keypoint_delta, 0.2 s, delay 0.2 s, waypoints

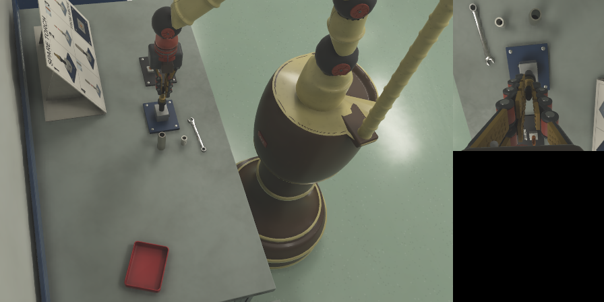R -12 1272 1013, 0 100 0, -98 0 -22, 8. Base. Camera 1432, 12 84 53, 99 -14 0

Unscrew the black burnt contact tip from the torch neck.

R504499504481501513522501487 B500500500
